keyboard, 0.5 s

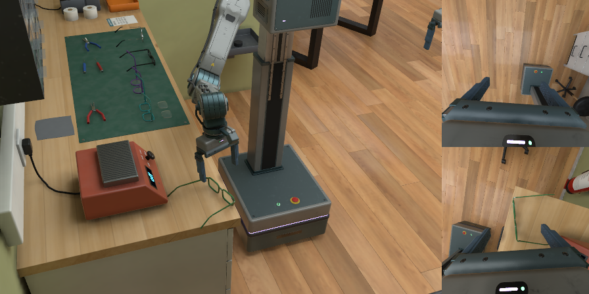R 6 898 1044, 9 99 -11, -78 0 -63, 110. L 786 720 1526, 0 100 0, -95 0 -31, 110. Camera 1004, 1 62 79, 100 -1 0

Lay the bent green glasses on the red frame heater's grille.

R> d4 f37 s4 x40
